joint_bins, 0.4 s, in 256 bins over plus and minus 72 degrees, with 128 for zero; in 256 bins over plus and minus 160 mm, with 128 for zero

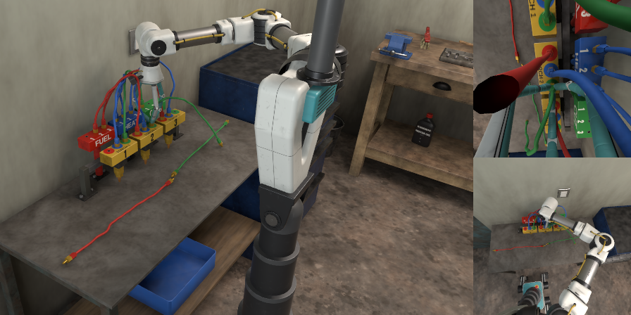R joints 87 47 -94 100 85 -84 88, 602 -247 175, 1 -1 -100, 82 -57 1, 7, tips 0 -9 198, 8 6 198, -10 6 199. Torso joints 438. Base. Camera -290 876 929, 38 -76 -53, -87 -49 8

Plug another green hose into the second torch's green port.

127 127 127 126 128 129 127 70 128 129 127 126 127 126 130 127 125 127 128 128 128
